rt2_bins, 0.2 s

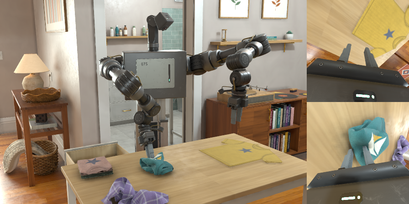R 397 -68 839, 52 13 -84, 82 21 54, 30. L 484 336 1034, -9 -3 -100, -63 78 3, 41. Base. Camera 1910 -262 1445, -97 13 -21, 14 99 -1

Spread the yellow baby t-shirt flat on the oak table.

0 125 127 130 126 137 127 173 128 128 128 128 128 128 161 128 128 128
